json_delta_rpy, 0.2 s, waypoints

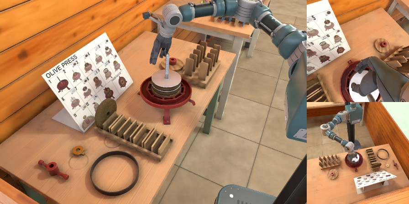R 637 -216 222, 8 58 -81, 33 -78 -53, 36, tips 15 21 124, 24 72 125, 7 72 125, -10 40 66, -21 38 59. Base. Camera 319 700 838, 24 -71 -67, -94 -33 1

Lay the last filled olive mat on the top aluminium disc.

{"arm": {"position": {"x": 18.5, "y": 28.2, "z": -0.1}, "rotation": {"roll": -5.1, "pitch": -3.3, "yaw": 6.1}, "thumb": {"thumb_x": 0.1, "thumb_y": -0.1, "thumb_z": 0.0}, "index": {"index_x": 0.0, "index_y": 0.1, "index_z": 0.0}, "middle": {"middle_x": 0.0, "middle_y": 0.1, "middle_z": 0.0}, "ring": {"ring_x": -0.1, "ring_y": 0.0, "ring_z": -0.2}, "little": {"little_x": 0.5, "little_y": 0.1, "little_z": -0.1}}}
